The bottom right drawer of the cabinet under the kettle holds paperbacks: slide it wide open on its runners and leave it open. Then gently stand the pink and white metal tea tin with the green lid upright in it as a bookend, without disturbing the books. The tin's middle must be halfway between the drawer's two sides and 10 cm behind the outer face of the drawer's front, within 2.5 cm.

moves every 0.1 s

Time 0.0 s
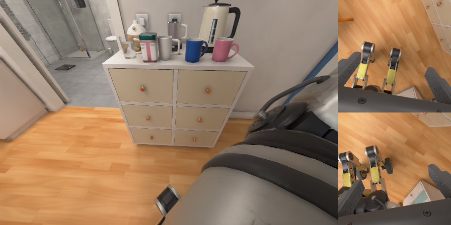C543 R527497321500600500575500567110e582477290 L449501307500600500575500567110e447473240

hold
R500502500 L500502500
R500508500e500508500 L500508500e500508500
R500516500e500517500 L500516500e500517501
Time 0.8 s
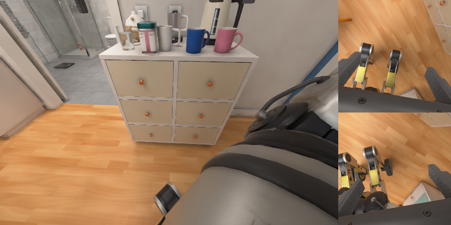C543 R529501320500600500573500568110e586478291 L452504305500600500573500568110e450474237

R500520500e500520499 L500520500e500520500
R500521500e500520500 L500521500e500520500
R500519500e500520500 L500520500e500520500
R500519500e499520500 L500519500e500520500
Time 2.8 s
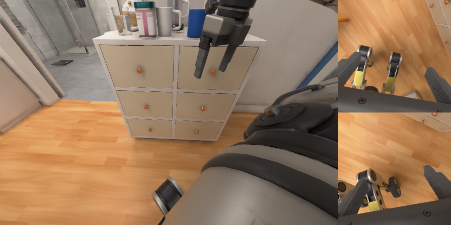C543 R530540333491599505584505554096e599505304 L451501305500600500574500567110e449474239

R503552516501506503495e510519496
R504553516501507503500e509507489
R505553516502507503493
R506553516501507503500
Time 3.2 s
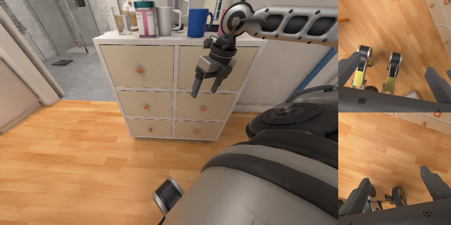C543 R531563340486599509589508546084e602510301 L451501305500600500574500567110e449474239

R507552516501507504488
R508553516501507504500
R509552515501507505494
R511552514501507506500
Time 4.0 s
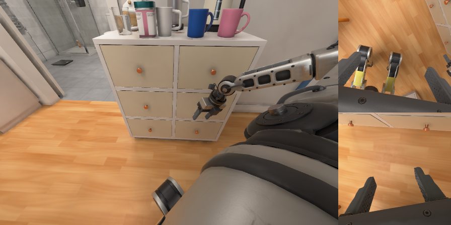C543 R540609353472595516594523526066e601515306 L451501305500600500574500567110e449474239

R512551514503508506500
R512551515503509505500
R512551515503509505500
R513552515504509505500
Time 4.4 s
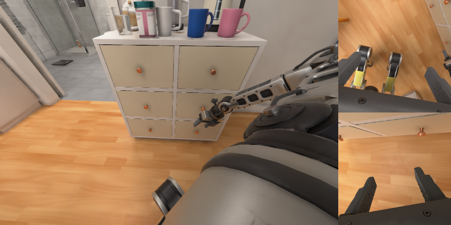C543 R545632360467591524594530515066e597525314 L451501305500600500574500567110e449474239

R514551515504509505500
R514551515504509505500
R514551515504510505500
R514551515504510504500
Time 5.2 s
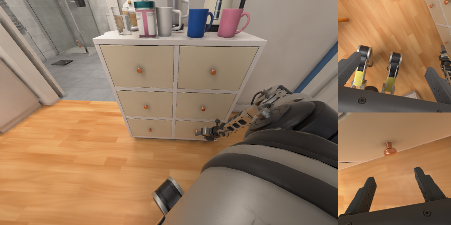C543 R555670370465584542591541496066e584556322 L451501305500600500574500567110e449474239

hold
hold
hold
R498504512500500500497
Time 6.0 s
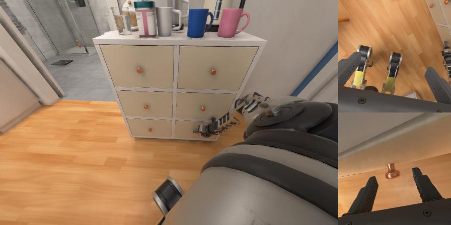C543 R552676382465584542591541496060e573565326 L451501305500600500574500567110e449474239

R493513512
R496508506
hold
hold
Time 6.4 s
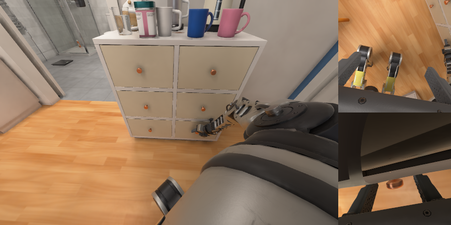C543 R550679384465584542591541496060e566570326 L451501305500600500574500567110e449474239

R501500500500500500460
R500500500500500500460
R500500500500500500460
R500500500500500500490
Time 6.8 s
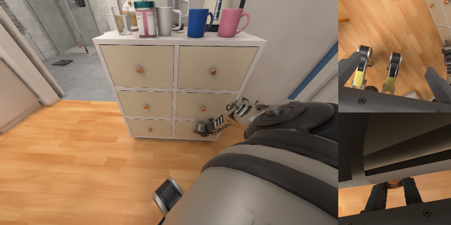C543 R550679384465583542591541496025e566570326 L451501305500600500574500567110e449474239

R500501498500500500490
R500501490500500502490
R499501480499499505500
R498501468498499508500
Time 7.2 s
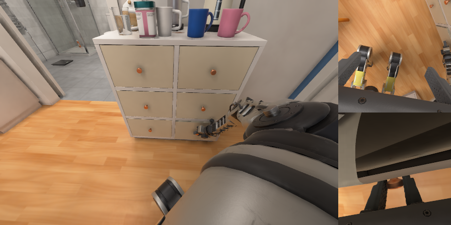C543 R550679380461582542590544496026e569570325 L451501305500600500574500567110e449474239

R497501458498499510500
R497500454498499512500e519495490
R497500452498499513500
R497500451499498513500
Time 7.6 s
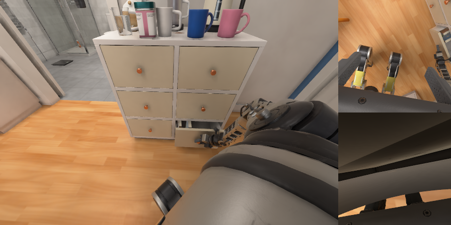C543 R549679361448576540581558496026e578568321 L451501305500600500574500567110e449474238

R497500451499498513500
R497500451498498513500
R497500451498498512500
R497500450498499512500
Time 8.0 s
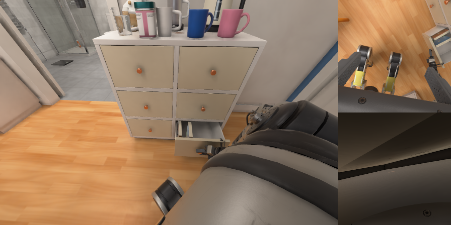C543 R547679342435566539571571498026e582570316 L451501305500600500574500567110e449474238

R497500449497497514500
R497500450498498513500
R497500449497497514500
R497500449497496513500
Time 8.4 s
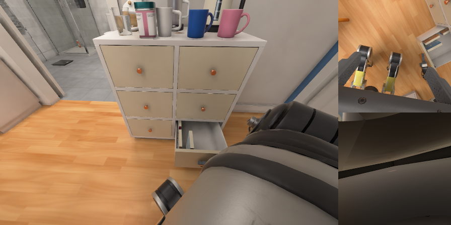C543 R546678322424554537557582498026e583576309 L451501305500600500574500567110e449474239

R498500451498496512500
R498500456497496511500
R499501464497496507500
R500501472498496504500
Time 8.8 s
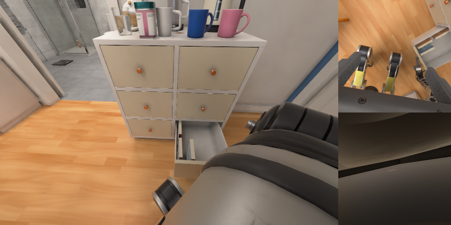C543 R545678307419546537549587498025e584582302 L451501305500600500574500567110e449474239

R500501480
R500501487
R501501492497497503530
R501501494
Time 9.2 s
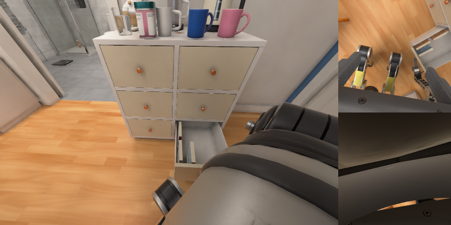C543 R546678302418546535548588497056e584583300 L451501305500600500574500567110e449474238

R499499499499497502500
hold
R500499499500499501505
R505497497
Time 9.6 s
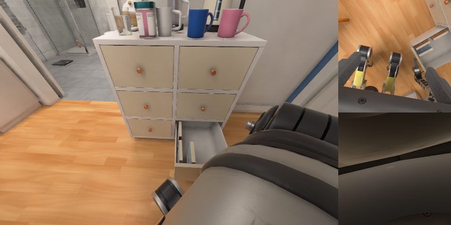C543 R545678302417545533547588498060e583583300 L451501305500600500574500567110e449474238

R511494495
R517491494
R519490493
R512493495
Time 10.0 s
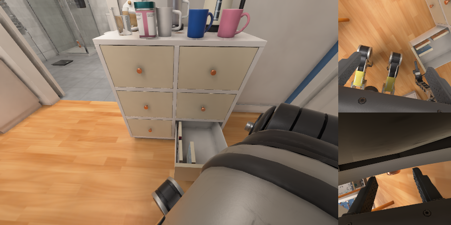C543 R552674299417545533547588498060e586581299 L451501305500600500574500567110e449474238

hold
hold
hold
R500499500 L500498500
R500493500e498493502 L500492500e500492500
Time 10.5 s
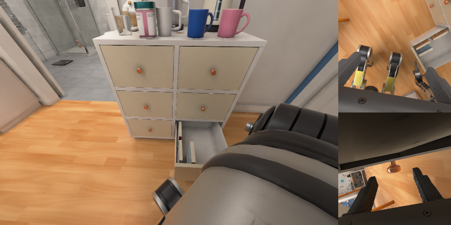C543 R552673299417545533547588498060e587580299 L451500305500600500574500567110e449474239

R501485500e498485502 L500485500e500483499
R500478501e500478502 L500478500e500480501
R499474500e503474504 L500473500e502482504
R500476500e502476503 L500476500e501481503
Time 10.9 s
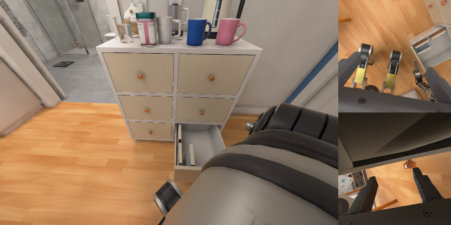C542 R553670301417545533547588498060e587579303 L451497307500600500574500567110e450474241

R500479500e500479501 L500479500e500480501
R500480500e500480500 L500481500e500480500
R500480500e500480500 L500481500e500480500
R500481500e499481500 L500482500e500480499
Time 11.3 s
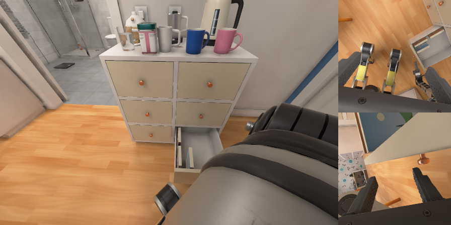C543 R550671297417545534547588497060e584579299 L448498304500600500575500567110e446475239

R500483500e499482499 L500482500e499479499
R499487500e497486495 L500486500e498477496
Re497493496 Le498485496
hold
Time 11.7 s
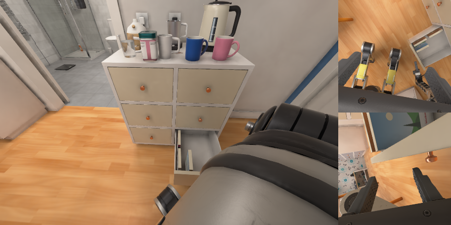C543 R551674300417545534547588497060e584581300 L449501307500600500575500567110e447473240

hold
L500499500
hold
R501498500499500500503
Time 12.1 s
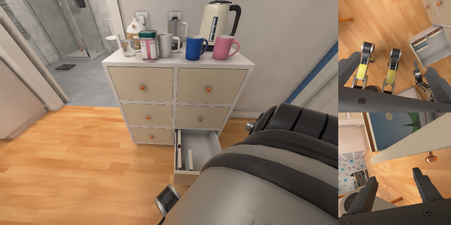C543 R551674300417545534547588497061e585581300 L449501307500600500575500567110e447473240

R505488499495500500500
R508477498491500501506
R503468499487501503500
R494464502484503503505
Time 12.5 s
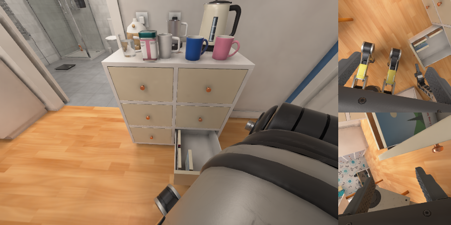C543 R553665299417547529545588486069e588571306 L449501307500600500575500567110e447473240

R483466507483505503500
R473470512483507503505
R466473516483508504500
R461476520484509504505
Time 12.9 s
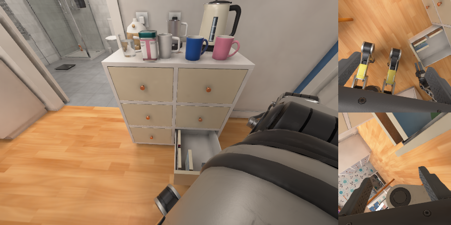C543 R540650305417551524537582456085e591556315 L449501307500600500575500567110e447474240

R458479522485510504500
R457480524486511504504
R457481526486511504500
R456482526486511505504
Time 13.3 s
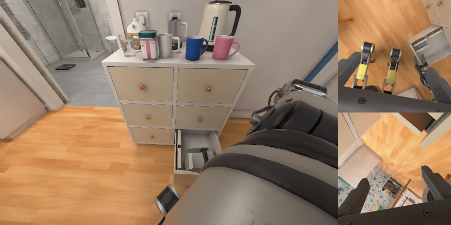C543 R521642316419552527523571434093e591548318 L449501307500600500575500567110e447474240

R456483526486511505500
R457483527487511505503
R458482527487511505500
R457481525486511505500
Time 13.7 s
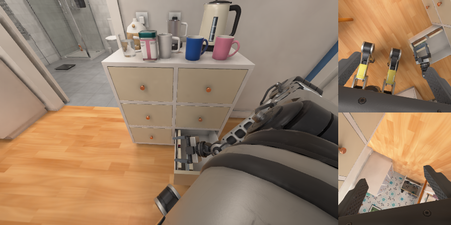C543 R502634328420551530506557418095e589548320 L449501307500600500575500567110e447473240

R458479524486511505500
R459478523486511505500
R461477522486511505500
R462475520486511505500e486503511
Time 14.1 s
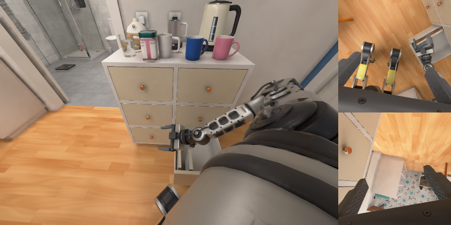C543 R484624338421552532488538408095e585550323 L449501307500600500575500567110e447473240

R464472517486512504500e484500513
R466470514486512504500e483499513
R469467511486512503500
R471462508486513502500
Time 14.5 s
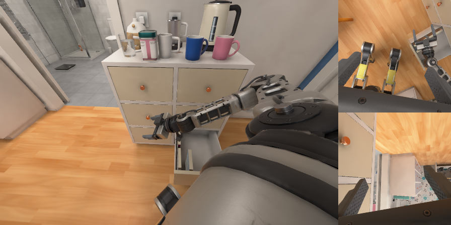C543 R472609344424554536469518407095e580549328 L452500307500600500575500566110e449473240

R474458504487514501500
R478455502488514500500
R483453501488515499500
R487451501489516497500
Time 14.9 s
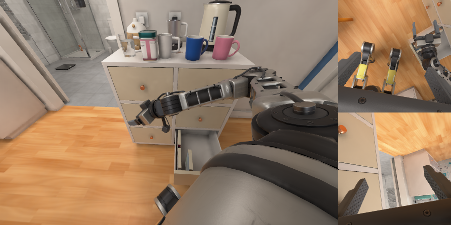C543 R461590344432561541450501414095e569546334 L449501307500600500575500567110e447474240

R492451502490516496500
R496451504491516495500
R500453509492516494500
R503454513493516494500
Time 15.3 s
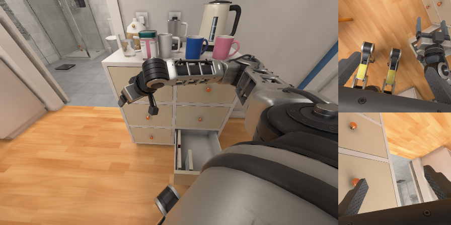C543 R459568347448572546431496428095e558540340 L449501307500600500575500567110e447474240

R505455518494517494500
R506457522494517495500
R507459526494517495500
R509460530495517495500
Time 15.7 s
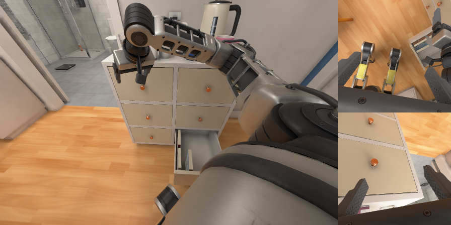C543 R462549357466579550414496448095e549531342 L449501307500600500575500567110e447474240

R509461534495518496500
R510463537495518496500
R510465540496517497500
R510467542497516497500e483476497
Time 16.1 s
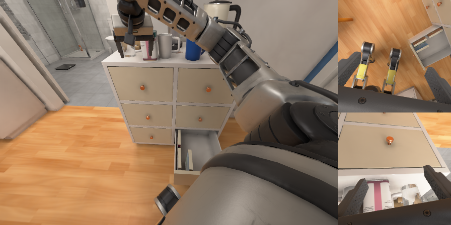C543 R466534374484585551404498472095e540522343 L449501307500600500575500567110e447474240

R511470543497516498500e481476496
R510471544497516499500
R509474544498515499500
R509476542498513499500
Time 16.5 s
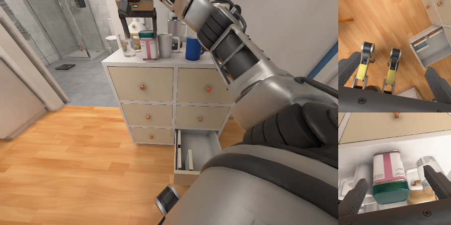C543 R471521392497588548400500495095e529512340 L449501307500600500575500567110e447473240

R508480535499511499500
R506485528500509499500
R503492517501505500500
R501498507501502500500
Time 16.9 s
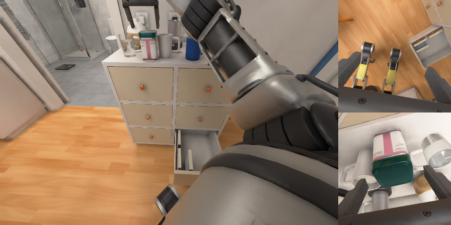C543 R473516401502589546400500506095e518505335 L449501307500600500575500567110e447473240

R501500503
hold
R500501501
R501509503
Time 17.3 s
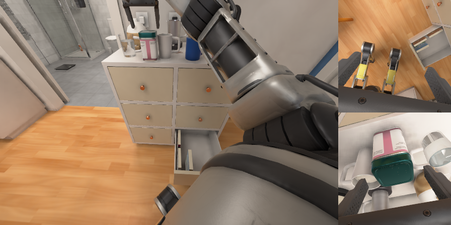C543 R473516402503588547400500506095e518505335 L449501307500600500575500567110e447474240

R502518506500499500500
R502522508
R501519507
R500512504
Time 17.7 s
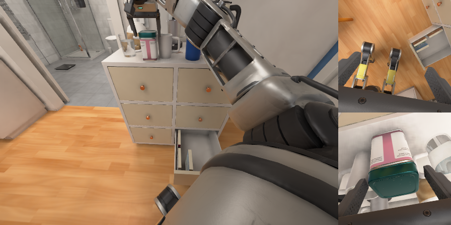C543 R474525405502588547400500505095e521510338 L449501307500600500575500567110e447473240

hold
hold
R500500499500500500470
hold
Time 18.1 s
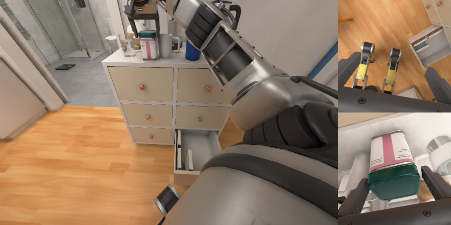C543 R474525405502588547400500505081e521510338 L449501307500600500574500567110e447474240

R500500500
hold
hold
R500496499
R500492497
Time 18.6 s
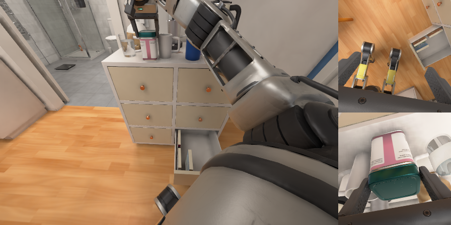C543 R474524405502588547400500505081e521510338 L449501307500600500575500567110e447473240

R500490495
R500492494
R500494496
R500496498
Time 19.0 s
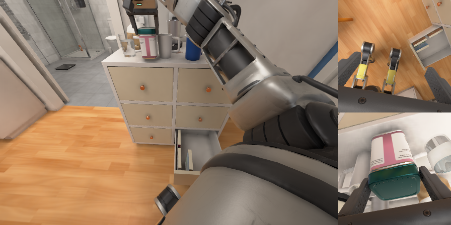C543 R474522403502588547400500505081e521509337 L449501307500600500575500567110e447474240

hold
hold
R499498494500495500500
R498497488500490500500
